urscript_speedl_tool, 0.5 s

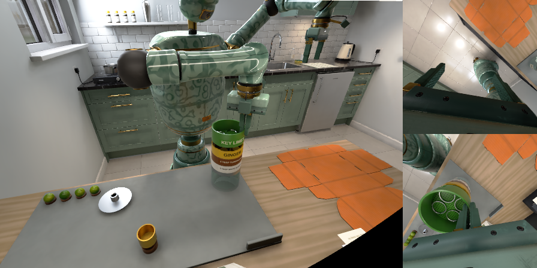R 132 289 503, 0 100 0, 91 0 -41, 4. L 497 134 884, 0 100 0, -76 0 -64, 110. Base. Camera 1366, -1 51 86, 100 2 0

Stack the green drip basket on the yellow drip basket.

speedl(in_tool([0.001, 0.000, 0.031, 0.00, 0.00, 0.01]), a=5) # right
rq_move(254) # right
speedl(in_tool([0.000, 0.000, 0.000, 0.00, 0.00, 0.00]), a=5) # left
rq_move(0) # left
set_base([0.000, 0.000, 0.000])
